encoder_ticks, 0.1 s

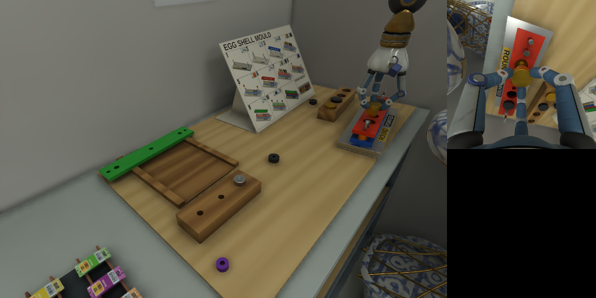R joints -35 10 -16 132 5 37 22, 362 111 129, 0 0 -100, 99 -12 0, 33, tips 0 -24 146, 22 12 146, -22 12 146. Torso joints 549. Base. Camera 204 861 425, 60 -58 -55, -72 -69 -5
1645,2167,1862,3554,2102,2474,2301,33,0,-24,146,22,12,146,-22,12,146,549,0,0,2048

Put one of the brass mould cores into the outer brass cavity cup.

1646,2171,1863,3555,2105,2469,2299,19,0,-14,142,8,5,141,-9,5,140,549,0,0,2048
